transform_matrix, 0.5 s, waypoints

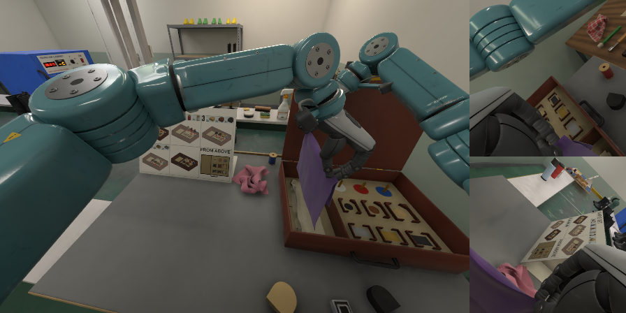R 603 -236 261, 0 0 -100, 18 98 0, 0, tips 16 45 122, 21 57 125, 4 61 124. L 404 -206 261, 1 0 -100, 16 99 0, 0, tips 16 -43 122, 20 -57 125, 4 -57 125. Base. Head 0 37. Camera 161 0 489, 80 0 -60, 0 -100 0
right matrix: -0.985 0.175 -0.002 0.603 0.175 0.985 -0.003 -0.236 0.002 -0.004 -1.000 0.261; gripper: 0.000; thumb: 0.016 0.045 0.122; index: 0.021 0.057 0.125; middle: 0.004 0.061 0.124
left matrix: -0.988 0.156 0.007 0.404 0.156 0.988 0.003 -0.206 -0.007 0.004 -1.000 0.261; gripper: 0.000; thumb: 0.016 -0.043 0.122; index: 0.020 -0.057 0.125; middle: 0.004 -0.057 0.125
base: 0.000 0.000 0.000
head: 0.001 0.649

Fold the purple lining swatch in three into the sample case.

right matrix: -0.985 0.175 -0.003 0.602 0.175 0.985 -0.003 -0.240 0.002 -0.004 -1.000 0.240; thumb: 0.017 0.051 0.120; index: 0.021 0.049 0.122; middle: 0.004 0.062 0.124
left matrix: -0.988 0.156 0.008 0.403 0.156 0.988 0.002 -0.211 -0.007 0.003 -1.000 0.240; thumb: 0.016 -0.050 0.120; index: 0.020 -0.049 0.122; middle: 0.005 -0.054 0.124
head: 0.003 0.648
